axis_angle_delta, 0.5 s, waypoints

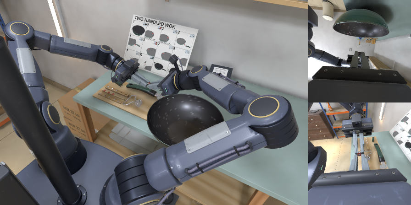R 446 -5 204, 0 87 -49, 100 -1 0, 11. L 447 30 201, 0 -95 -30, 100 0 -1, 8. Base. Camera -153 -374 746, 63 38 -67, 52 -85 0

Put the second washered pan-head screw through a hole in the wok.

right position: 0.1 0.4 -0.1; gripper: 1.8
left position: 0.0 0.0 0.0; rotation: -0.06 0.86 -0.51 0.1; gripper: 0.6
base: 0.0 0.0 0.0
